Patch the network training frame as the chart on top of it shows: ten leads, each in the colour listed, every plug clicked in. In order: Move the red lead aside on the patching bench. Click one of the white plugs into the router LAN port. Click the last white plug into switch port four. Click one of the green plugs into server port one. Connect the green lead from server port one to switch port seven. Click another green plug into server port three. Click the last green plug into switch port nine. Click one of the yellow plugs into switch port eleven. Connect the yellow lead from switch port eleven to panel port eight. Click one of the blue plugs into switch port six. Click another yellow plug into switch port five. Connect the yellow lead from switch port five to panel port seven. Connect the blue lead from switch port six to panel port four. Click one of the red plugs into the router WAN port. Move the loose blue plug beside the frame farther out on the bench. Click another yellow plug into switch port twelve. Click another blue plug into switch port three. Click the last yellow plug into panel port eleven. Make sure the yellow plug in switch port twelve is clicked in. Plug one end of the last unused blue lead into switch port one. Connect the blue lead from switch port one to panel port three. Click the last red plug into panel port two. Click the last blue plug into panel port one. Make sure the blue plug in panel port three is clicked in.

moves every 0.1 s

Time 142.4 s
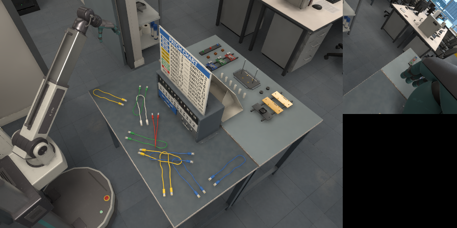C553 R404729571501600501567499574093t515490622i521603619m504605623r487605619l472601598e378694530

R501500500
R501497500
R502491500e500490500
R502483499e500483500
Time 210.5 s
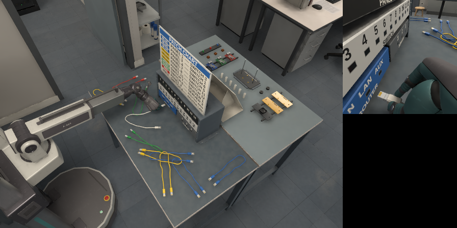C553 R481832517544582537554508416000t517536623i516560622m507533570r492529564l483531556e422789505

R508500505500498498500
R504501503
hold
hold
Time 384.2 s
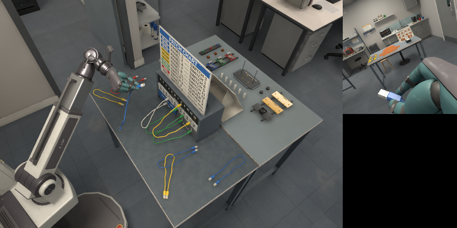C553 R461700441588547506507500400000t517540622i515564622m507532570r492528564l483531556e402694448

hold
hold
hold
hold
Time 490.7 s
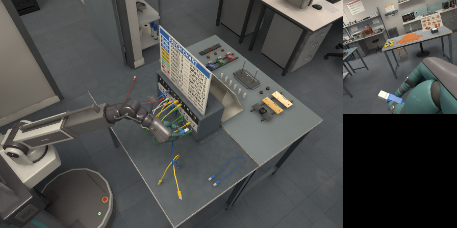C553 R509714390579555528533500406000t518537622i516560622m507532570r492528564l483531556e436702404

R497459505501500496500
R498466504501500497500
R499481503
R500495502500500499500
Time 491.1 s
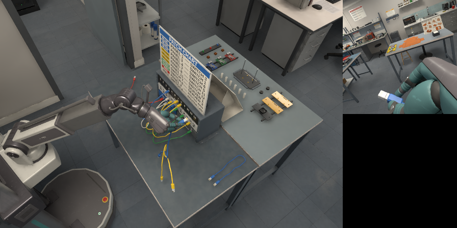C553 R507700391581551528533500405000t518537622i516560622m507532570r492528564l483531556e435691405

R500499502500500499500
hold
hold
hold
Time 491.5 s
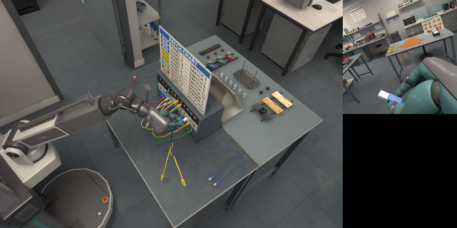C553 R507700392582550528533500405000t518537622i516560622m507532570r492528564l483531556e434691405

hold
hold
hold
hold
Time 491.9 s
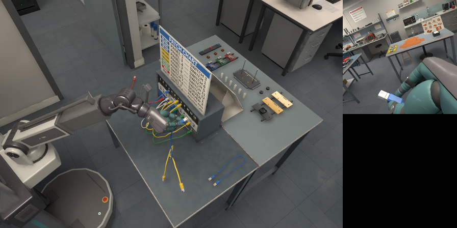C553 R507700392582550528533500405000t518537622i516560622m507532570r492528564l483531556e434692405

hold
hold
hold
hold
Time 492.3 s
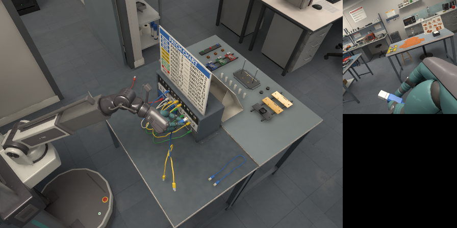C553 R507700392582550528533500405000t518537622i516560622m507532570r492528564l483531556e434692405

hold
hold
hold
Rt502529485
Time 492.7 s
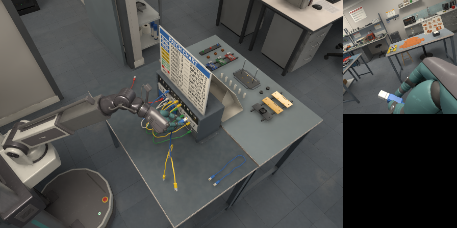C553 R507700392582550528533500405000t518537622i516560622m507532570r492528564l483531556e434692405

hold
hold
hold
hold
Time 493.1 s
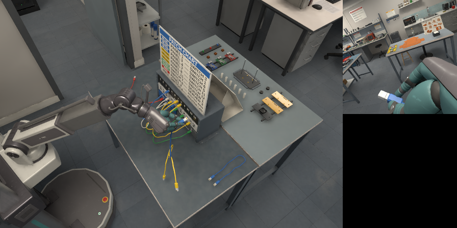C553 R507700392582550528533500405000t518537622i516560622m507532570r492528564l483531556e434692405

hold
hold
hold
hold
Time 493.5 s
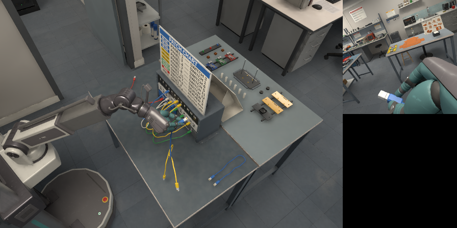C553 R507700392582550528533500405000t518537622i516560622m507532570r492528564l483531556e434692405

hold
hold
hold
hold
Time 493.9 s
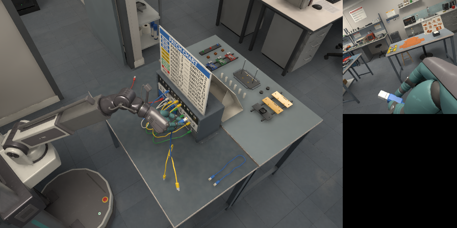C553 R507700392582550528533500405000t518537622i516560622m507532570r492528564l483531556e434692405

hold
R500504503501493499500
R500508504502485498500
R499510505502480497500
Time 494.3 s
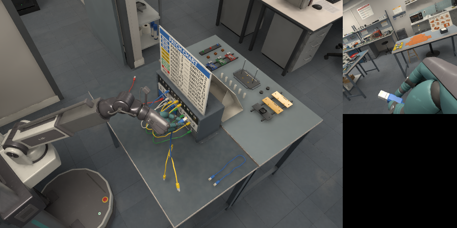C553 R507701393579548538543501409000t518537622i516560622m507532570r492528564l483531556e433694401

R498511506503476496500
R498512507504475496500
R498511506503475496500
R499511507503474497500
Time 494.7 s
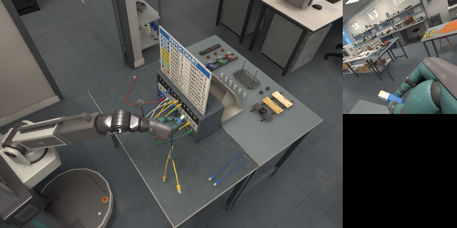C553 R506706396563542565571501430000t518537622i516560622m507532570r492528564l483531556e432701387

R499512507503474497500
R500513508503474497500
R501514508504474498500
R501515509503474499500
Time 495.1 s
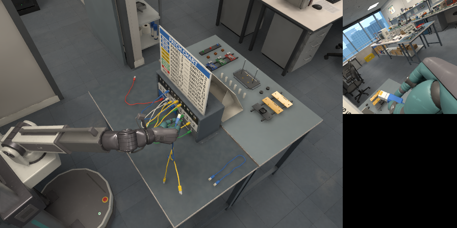C553 R504712399536536586592501461000t518537622i516560622m507532570r492528564l483531556e439708373

R501515509503474499500
R501516510503474500500
R501515509503475500500
R501513509502478499500i506469486
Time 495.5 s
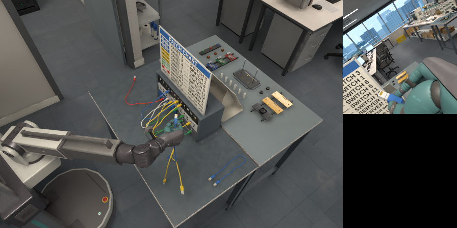C553 R504718403502532595600501498000t518537622i516560622m507532570r492528564l483531556e453714364

R501512508502481499500
R501506505501489500500
R501502503500496500500
Rt501525488i505472488
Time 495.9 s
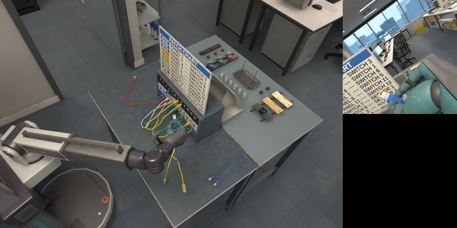C553 R503721405486531594599500515000t518537622i516560622m507532570r492528564l483531556e461718361

Rt499517493i503481493r500500498l501500500
Rt498512496i502485496
Rt499513495
R500500503
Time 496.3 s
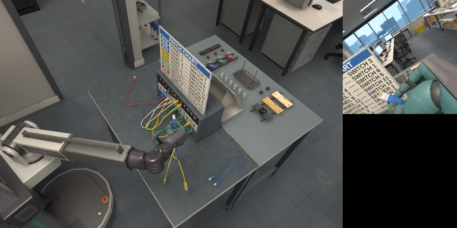C553 R503721405485531594599500515000t516536623i516560622m507532569r492528564l483531556e461718361

R500500504t501516494i502487496
hold
hold
hold
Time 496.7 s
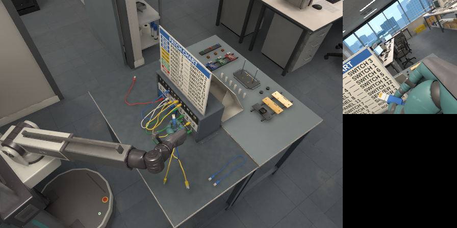C553 R503722405485531594599500515000t516535623i516559622m507532570r492528564l483531556e461718362

hold
hold
Rt502516494l500500501
hold
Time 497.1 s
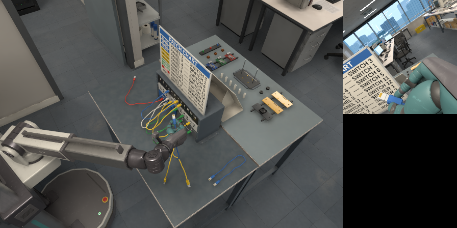C553 R503722405485531594599500515000t516535623i516559622m507532570r492528564l483531556e461718362

hold
hold
hold
hold
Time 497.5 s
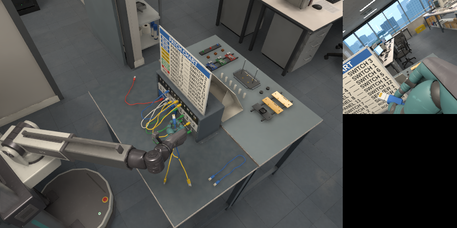C553 R503722405485531594599500515000t516535623i516559622m507532570r492528564l483531556e461718362

hold
hold
hold
hold
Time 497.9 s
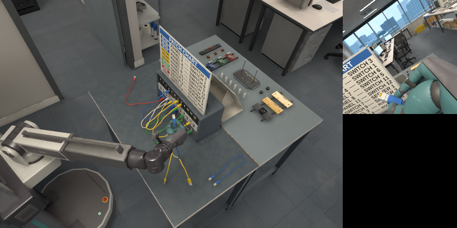C553 R503722405485531594599500515000t516535623i516559622m507532570r492528564l483531556e461718362

hold
Rt503516494i502487496
hold
hold
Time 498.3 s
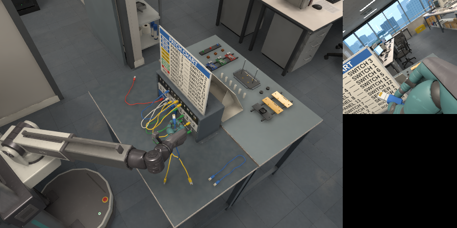C553 R503722405485531594599500515000t517535623i516559622m507532570r492528564l483531556e461718362

hold
hold
hold
hold
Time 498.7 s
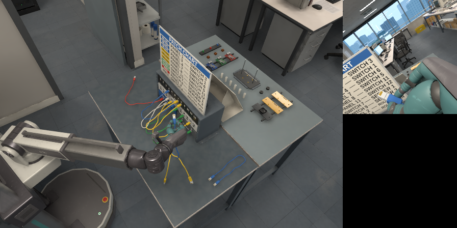C553 R503722405485531594599500515000t518536623i516559622m507532570r492528564l483531556e461718362

hold
hold
hold
hold
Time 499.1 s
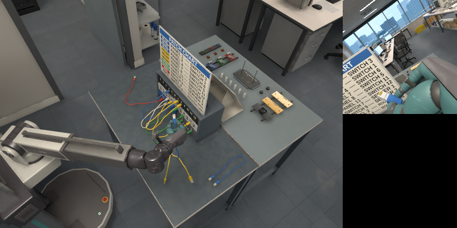C553 R503722405485531594599500515000t518536623i516559622m507532570r492528564l483531556e461718362

hold
hold
hold
hold
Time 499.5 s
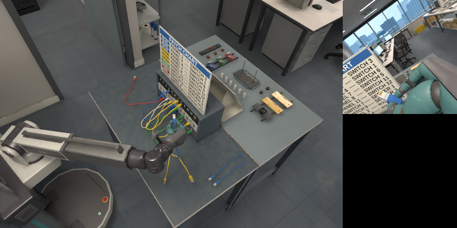C553 R503722405485531594599500515000t518536623i516559622m507532570r492528564l483531556e461718362

hold
hold
hold
hold
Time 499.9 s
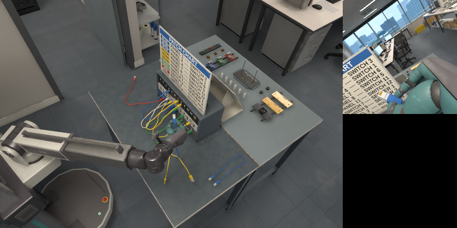C553 R503722405485531594599500515000t518536623i516559622m507532570r492528564l483531556e461718362

hold
hold
hold
hold
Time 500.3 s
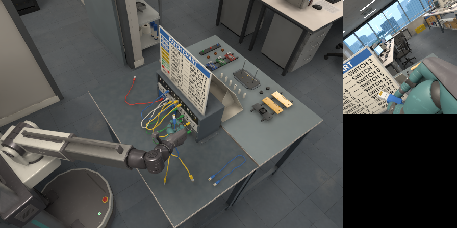C553 R503722405485531594599500515000t518536623i516559622m507532570r492528564l483531556e461718362

hold
hold
hold
hold
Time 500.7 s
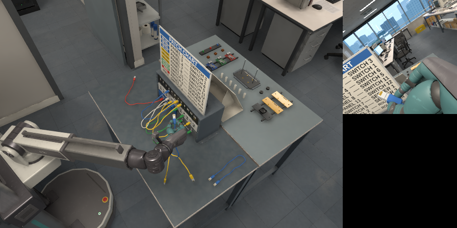C553 R503722405485531594599500515000t518536623i516559622m507532570r492528564l483531556e461718362

hold
hold
hold
hold
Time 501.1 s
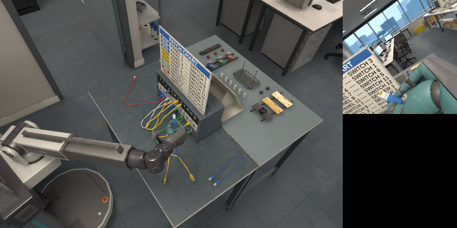C553 R503722405485531594599500515000t518536623i516559622m507532570r492528564l483531556e461718362

hold
hold
hold
R492459503
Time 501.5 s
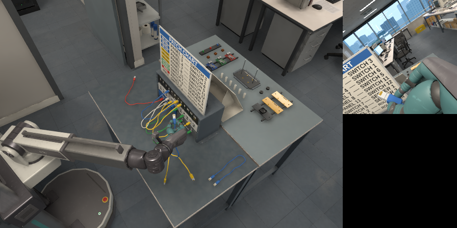C553 R503722405485531594599500515000t518536623i516559622m507532570r492528564l483531556e461718362

R485431504
R487485503t501518493i502484495
R495545502t501521491i503481493
R501511502t502524489i504477491
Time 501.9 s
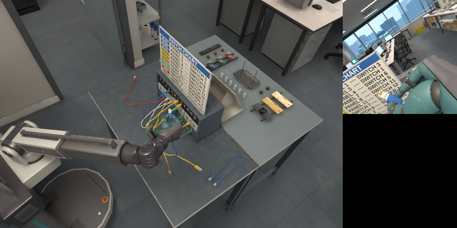C553 R498715406486531594599500515000t518536623i516559622m507532569r492528564l483531556e457712362

R501456502t503527487i505474490
R499490502t503530485i505472488
R499545502t503531485i505470487
R501511502t502527487i505474489
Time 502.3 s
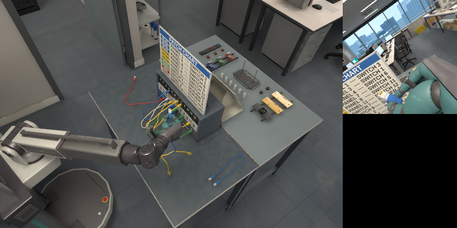C553 R498712406486531594599500515000t518536623i516559622m507532569r492528564l483531556e457713362

R501455502t503529485i505472488
R500489501t503530484i506471487
R499545502t503531484
R501511502
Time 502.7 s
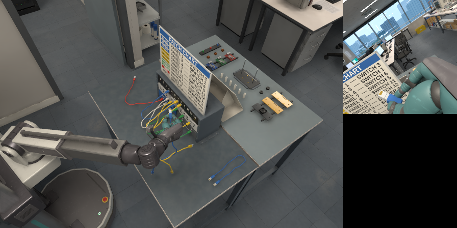C553 R499715406486531594599500515000t518536623i516559622m507532569r492528564l483531556e457712362

R501449502
R499449502
R499481502
hold
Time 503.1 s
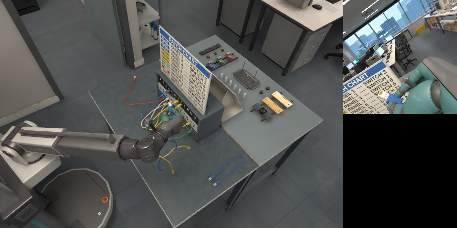C553 R498700406485531594599500515000t518536623i516559622m507532569r492528564l483531556e458699362

Rt501523490i504478492
Rt500514494i502487496
hold
hold
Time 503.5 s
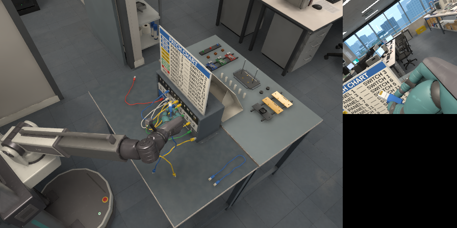C553 R499700406485531594599500515000t518536623i516560622m507532569r492528564l483531556e457699362

hold
hold
hold
hold
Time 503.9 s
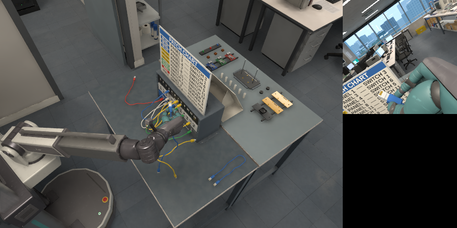C553 R499700406485531594599500515000t517536623i516559622m507532569r492528564l483531556e457699362

hold
hold
hold
hold
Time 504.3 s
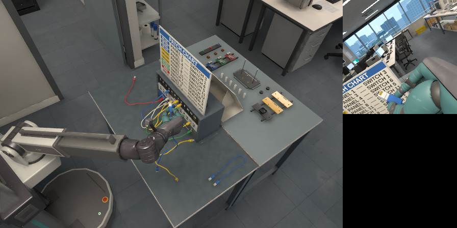C553 R499700406485531594599500515000t517536623i516559622m507532569r492528564l483531556e457699362

hold
hold
hold
hold
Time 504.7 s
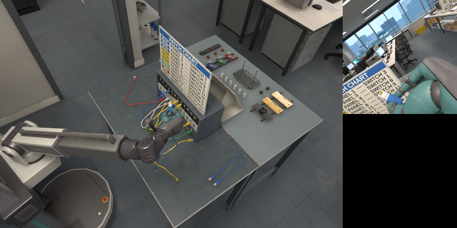C553 R499700406485531594599500515000t517536623i516559622m507532569r492528564l483531556e457699362

hold
hold
hold
hold
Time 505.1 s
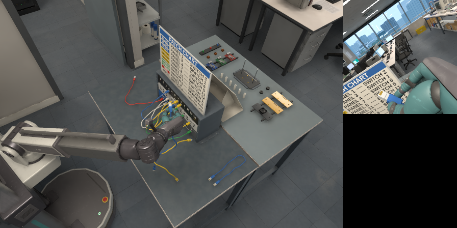C553 R499700406485531594599500515000t517536623i516559622m507532569r492528564l483531556e457699362

hold
hold
hold
hold
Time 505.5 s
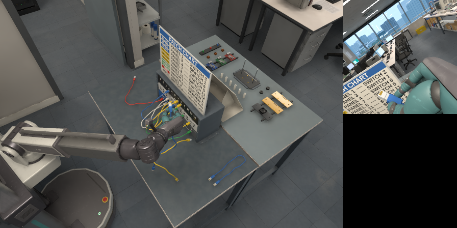C553 R499700406485531594599500515000t517536623i516559622m507532569r492528564l483531556e457699362

hold
hold
hold
hold
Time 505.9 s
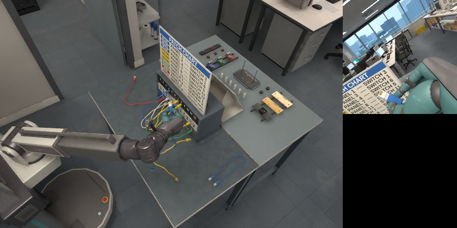C553 R499700406485531594599500515000t517536623i516560622m507532569r492528564l483531556e457699362

hold
hold
hold
hold
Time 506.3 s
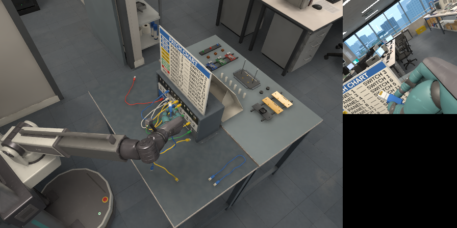C553 R499700406485531594599500515000t517536623i516560622m507532569r492528564l483531556e457699362

hold
hold
hold
hold
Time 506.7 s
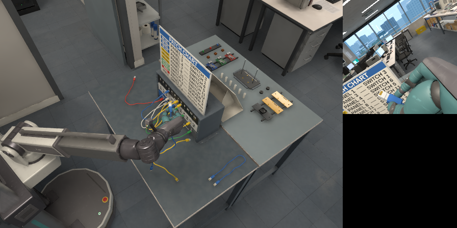C553 R499700406485531594599500515000t517536623i516560622m507532569r492528564l483531556e457699362

hold
hold
hold
hold
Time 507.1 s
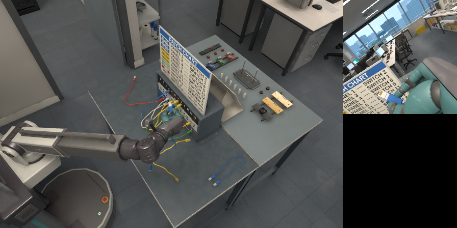C553 R499700406485531594599500515000t517536623i516560622m507532569r492528564l483531556e457699362

hold
hold
hold
hold
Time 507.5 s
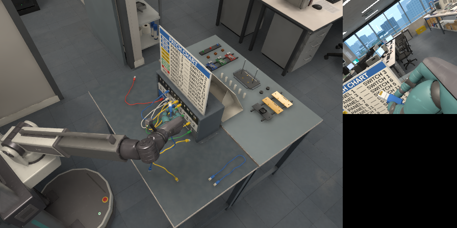C553 R499700406485531594599500515000t517536623i516560622m507532569r492528564l483531556e457699362

hold
hold
hold
hold
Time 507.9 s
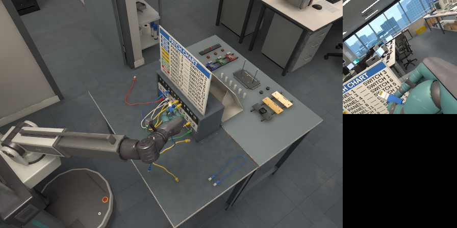C553 R499700406485531594599500515000t517536623i516560622m507532569r492528564l483531556e457699362

hold
hold
hold
hold
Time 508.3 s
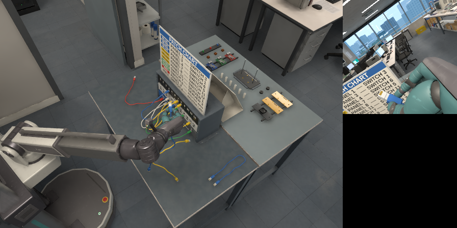C553 R499700406485531594599500515000t517536623i516560622m507532569r492528564l483531556e457699362

hold
hold
hold
hold
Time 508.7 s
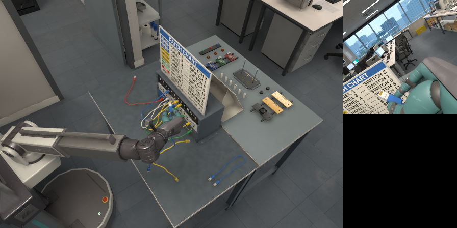C553 R499700406485531594599500515000t517536623i516560622m507532569r492528564l483531556e457699362

hold
hold
hold
hold
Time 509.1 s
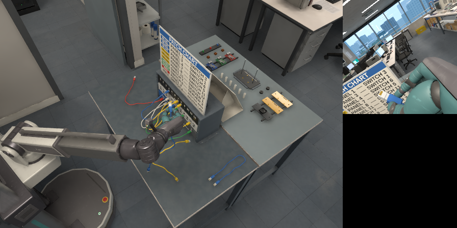C553 R499700406485531594599500515000t517536623i516560622m507532569r492528564l483531556e457699362

hold
hold
hold
hold
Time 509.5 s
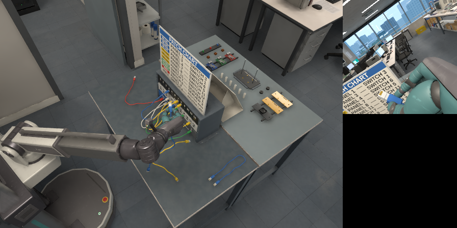C553 R499700406485531594599500515000t517536623i516560622m507532569r492528564l483531556e457699362

hold
hold
hold
hold
